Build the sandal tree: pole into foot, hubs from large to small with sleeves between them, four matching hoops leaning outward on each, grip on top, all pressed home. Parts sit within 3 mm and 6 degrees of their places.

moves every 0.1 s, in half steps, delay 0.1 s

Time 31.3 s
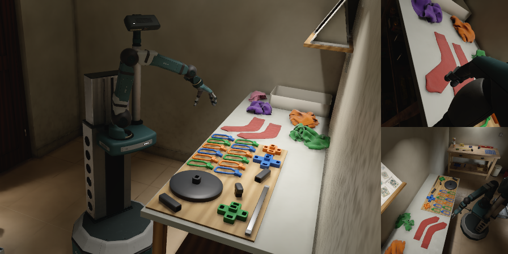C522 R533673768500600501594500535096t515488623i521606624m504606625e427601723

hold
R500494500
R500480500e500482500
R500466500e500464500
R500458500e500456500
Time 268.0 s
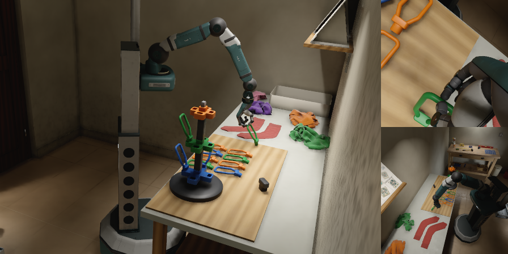C522 R596684721551580469431560541000t518535606i519555608m507544565e537554733

R464456446500524500500
R456456430500530500500
R451458423500532500500i500495498
R449458421500534500500t500505498m500500499
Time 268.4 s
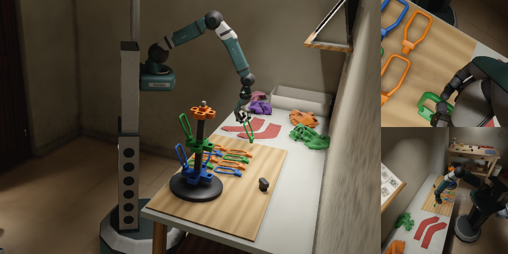C522 R586675706544580459442560554000t518535606i519554608m507544565e530545726

R449456421500536502500t500506497i501494497m500501498
R449456423500536502500
R449456423500536502500t501508496i502493496
R449456423500536502500
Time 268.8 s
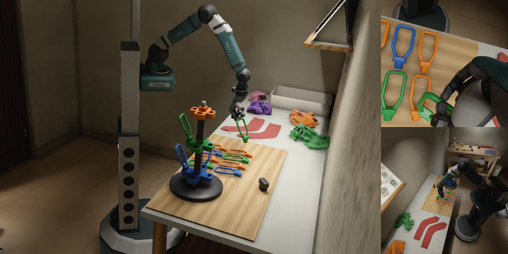C522 R574665689531580449458560568000t518535606i519554609m507545563e521537718

R449454423500536502500i501493496
R449452423500536502500t500507496
R450452425500536504500
R450450427502536504500
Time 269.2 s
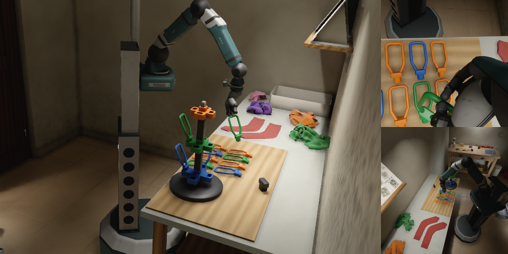C522 R562655672515581443477559577000t518535606i519554609m507545563e512532711

R450450427500536502500
R450448427500536502500
R450448427502536504500
R450448427502536504500t500506497i501494496m500500499
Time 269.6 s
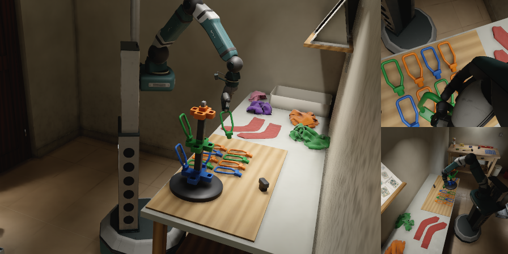C522 R550643655497582442497558582000t518535606i519554609m507545563e503529706

R448450427502536502500t501507497i502493496
R448448427500534502500
R448448429502534502500i501494496
R450452431502534504500t500507496i500493495
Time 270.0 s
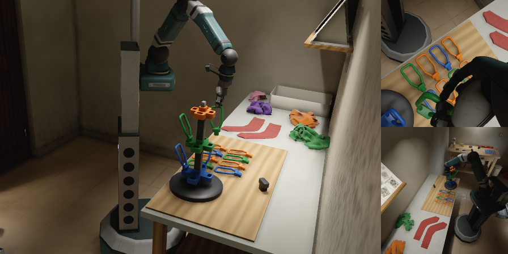C522 R538632639481582446518557580000t518535607i520554609m507545562e497528701

R454458433502530502500
R466474445500522502500
R476488460500516500500t500505497i501495497
R490496481500508500500t500504498
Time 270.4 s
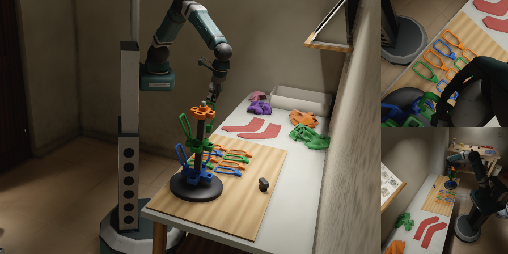C522 R529626627470582451531556576000t518535606i519554608m507545562e494530696

Rt500503498i501497498m500500501
Rm500499502
R500500502
R498500498500500500500m500499502
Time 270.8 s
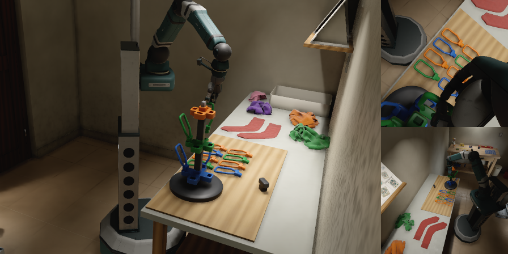C522 R529626626470582452532556576000t518535606i519554608m507544564e493530695

R492502481500502500500
R486506465
R484506464500502500500
R487504473500502500500
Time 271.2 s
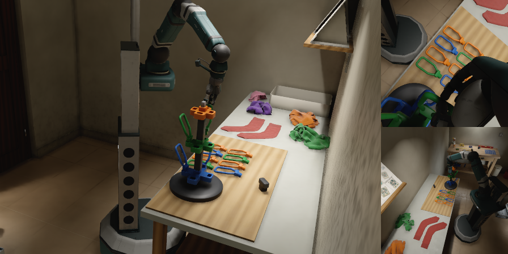C522 R526627621469582452533556576000t518535606i519554608m507544565e493532692

R493502487
hold
hold
R504500498498504500500
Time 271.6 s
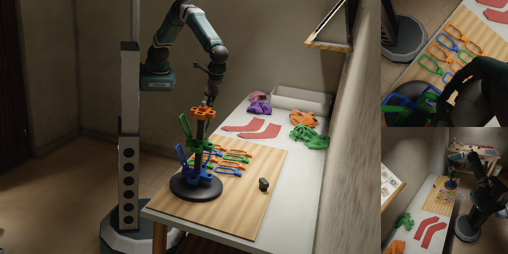C522 R525627619469582452533556576000t518535606i519554608m507544565e493533690

R508500495
R508502497500504500500
R504504500
R500506500500500500500
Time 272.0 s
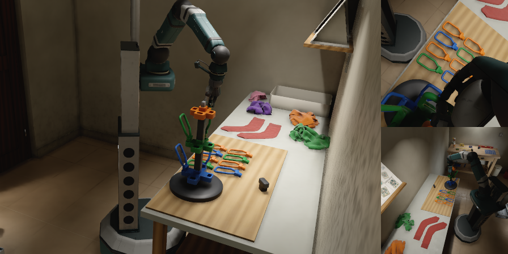C522 R527627618468582453536557574000t518535606i519554608m507544565e494534690

R498506500
R498508500
R500510500
R500510500
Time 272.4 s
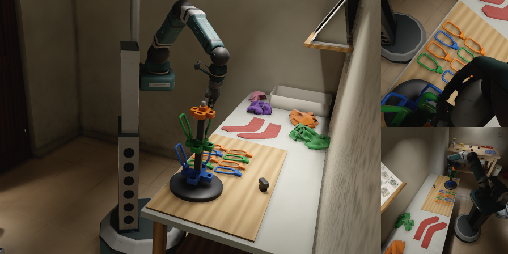C522 R526629618468582453535557575000t518535606i519554608m507544565e494535689

R500508502
hold
R500500500
hold
hold
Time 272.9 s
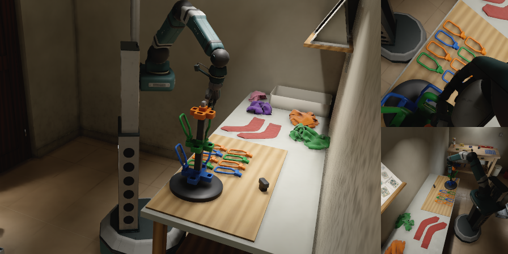C522 R526630618468582453535557575000t518535606i519554608m507544565e494535689

R512504503500498500500
R523510506500496500500
R523518506500496500500
R516520502500496500500t500503499m500500501
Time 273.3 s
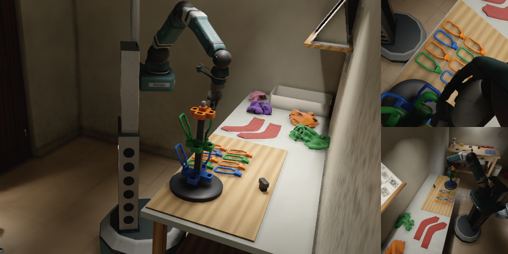C522 R530633619469582452534557575000t518535606i519555608m507544565e496536689

R506514501
hold
hold
R500500500
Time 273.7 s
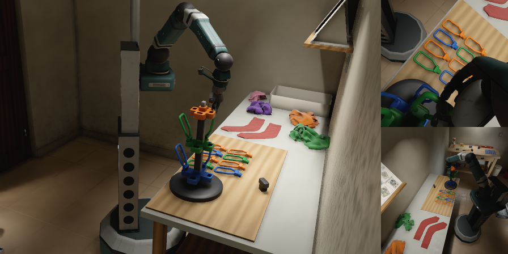C522 R531634619469582452533557576000t518535606i519555608m507544566e497537688

Rt500502500i500497499
Rt500501500i500499500
Rt500499500i500501500
Rt500496501i500504500
Rt500494501i500506500
Rt499489501i498513500m500500504
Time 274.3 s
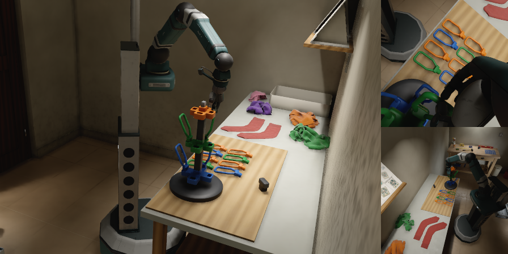C522 R531634619469582452533556576005t518531607i519558608m507544566e497537688

Rt500495499i499510499m500500506
R500500500i499506499m499500506
Rm499500504
Rt500501500
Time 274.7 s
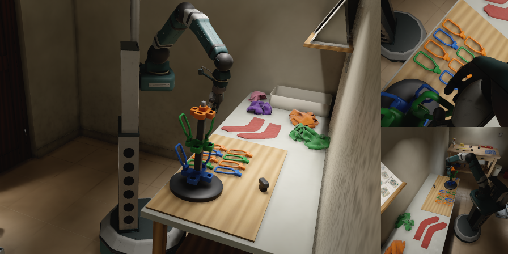C522 R531634619469582452533557576015t518526606i518567608m506544573e497537688

R500496502m500500502
R507482511500498500500
R515470527500494500500
R522484558502484502500
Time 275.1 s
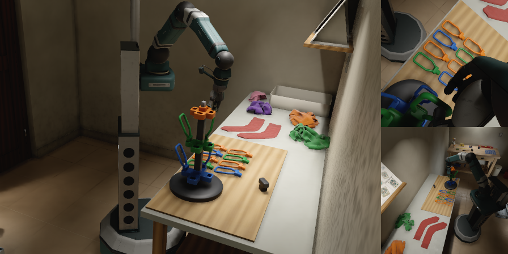C522 R533631622470582451531557576015t517526607i518568608m506544574e497535691

R528506588506474503500
R531522601507470505500
R529530603509468505500
R525534600509468505500
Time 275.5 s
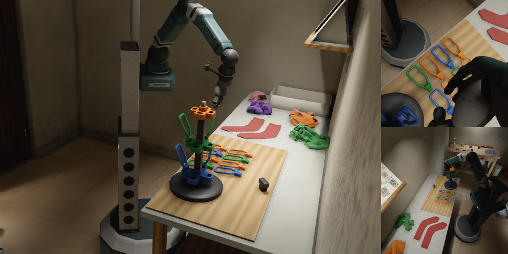C522 R540635643479584450512553584015t517526607i518568608m506544574e499530700

R523534598509468507500
R521534598511466509500
R521534598511466509500
R519536597511466509500
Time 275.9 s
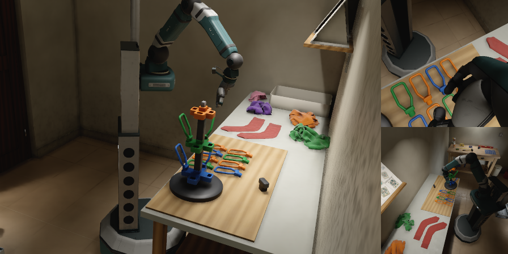C522 R545642665487587452488547587015t517526607i518568608m506544574e505529708

R517536597511464509500
R514534595511464511500
R515534597511464513500
R514534595509464513500
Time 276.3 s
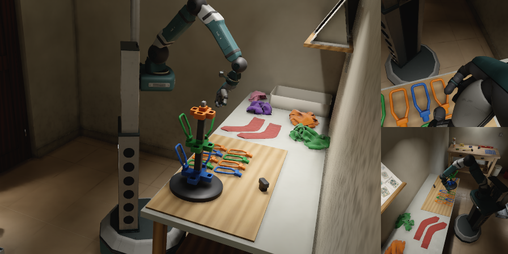C522 R550650688492589456460538583015t517526607i518568608m506544574e512531716

R512536595509462513500
R512536595509460513500
R514534595510460515500
R514534595508460517500
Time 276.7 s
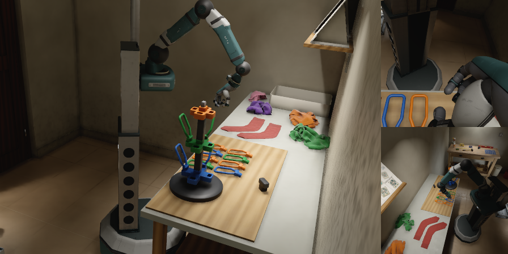C522 R553658711495591460433527570015t517526607i518568608m506544574e522536727

R516534595508460515500
R518532595508460515500
R517532597508460517500
R519534599506462515500
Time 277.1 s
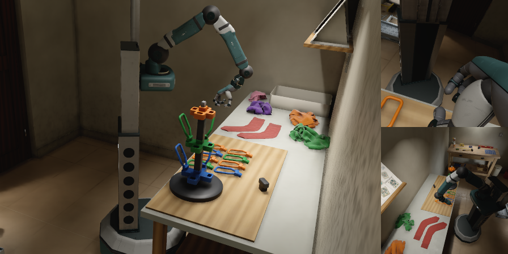C522 R557665733495593463413514547015t517526607i518568608m506544574e531545741

R521532596505462513500
R520530588505464513500
R516526577505470511500
R512520557505478508500
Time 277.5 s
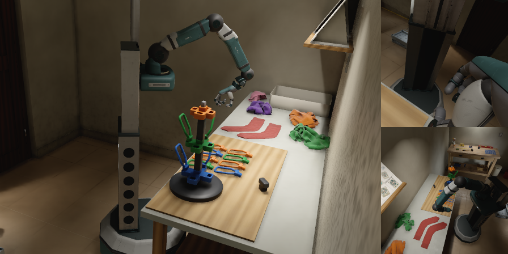C522 R561672754495594465403503522015t517526607i518568608m506544574e536556756

R508512537503486506500
R504506516502492502500
R500502502
hold
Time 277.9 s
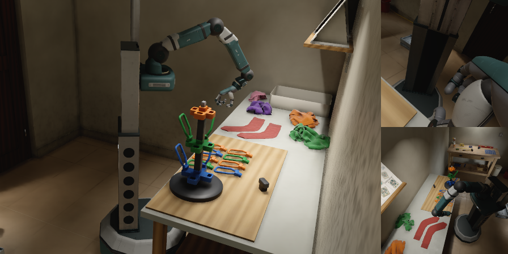C522 R562674759495594466401500515015t517526607i518568608m506544574e537559760

hold
hold
hold
B498500503
B490500513
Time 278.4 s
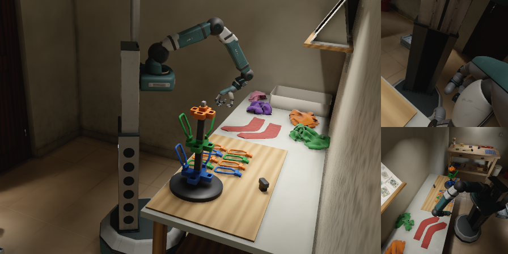C522 R562674759495594466401500515015t517526607i518568608m506544574e537558760

B480500528
B470499543
R494496503 B462498555
B455497562
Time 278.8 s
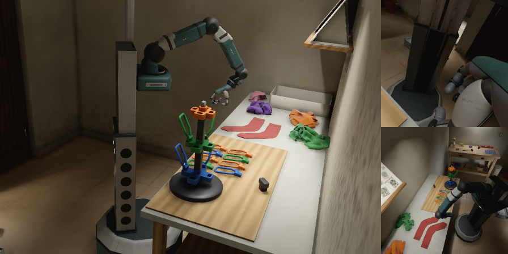C522 R549674768498594466400500506015t517526607i518568608m506544574e522559768

B451497568
B449497570
B449497571
R500500500 B452497568
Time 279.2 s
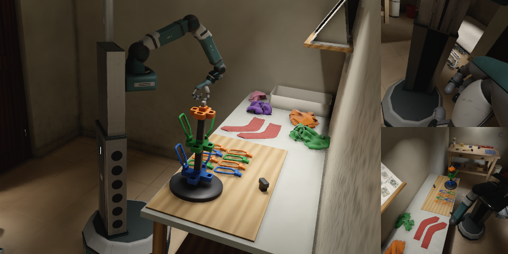C522 R520674782506594466401500485015t517526607i518568608m506544574e492559776

B456497562
R502502500 B463498551
B471499539
R504502498 B481499525
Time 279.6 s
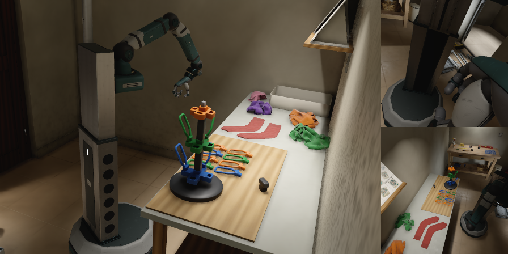C522 R493674789512594468406501467015t517526607i518568608m506544574e469559778

R506502499 B491499512
R506500499 B497499498
B495500485
R502500498 B490500472
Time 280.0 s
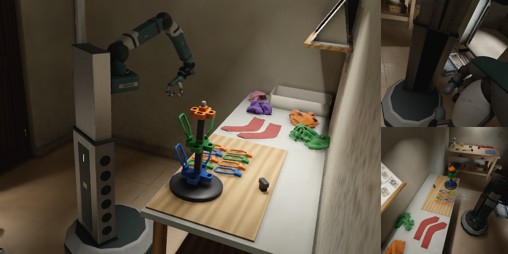C522 R489674789512594468406500465015t517526607i518568608m506544574e467558776

R499498494 B484500460
B480500449
B477501439
B474501430
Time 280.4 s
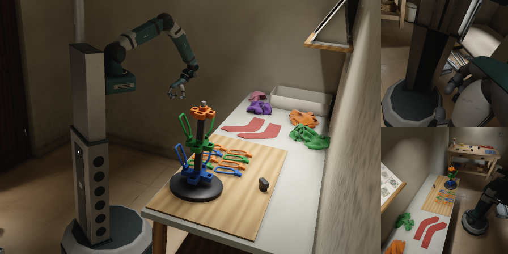C522 R491674772508594467403500477015t517526607i518568608m506544574e468559761

R500500498500500500500 B471502425
B470502422
R500500498 B470502421
B471502422
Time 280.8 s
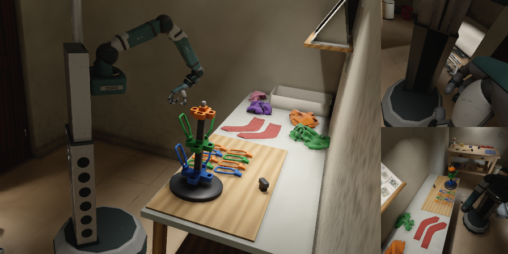C522 R492674743500594466400500499015t517526607i518568608m506544574e467559737

R500500500 B472502426
B474502432
B477502440
R500500502 B481501450
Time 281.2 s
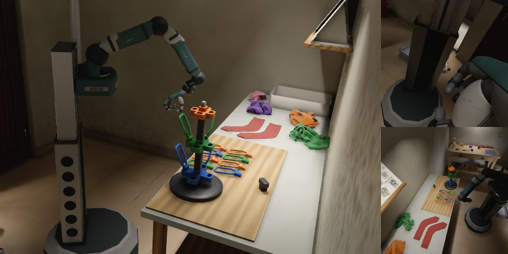C522 R486674716493594467402500521015t517526607i518568608m506544574e461559717

B485501462
R500500504 B489501473
B494501486
R500500504 B501500494
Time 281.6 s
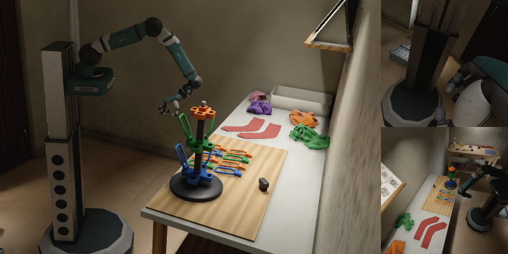C522 R481674703490594468405500531015t517526607i518568608m506544574e457558708

B512500490
B526500478
R506502497 B538499466
R506502495 B548499455
